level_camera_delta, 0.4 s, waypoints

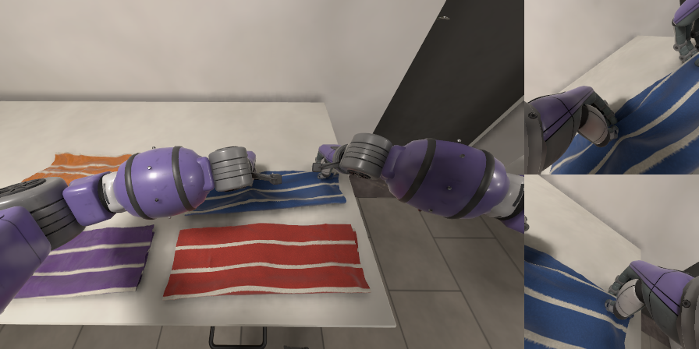R 169 463 363, -2 100 2, 0 -2 100, 1, tips 17 43 121, 20 58 125, 4 58 124, -13 54 122. L -35 465 342, 2 100 5, 0 5 -100, 4, tips 16 -41 121, 21 -58 124, 4 -63 124, -12 -61 122. Base. Head 0 52. Camera 1279, 0 79 62, 100 0 0

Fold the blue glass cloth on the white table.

R501503500499500500499t500507497i500493498m500498499r500500500 L500502496498500500496t500495499i500506498m500505499r500504500 B499500500 E500501
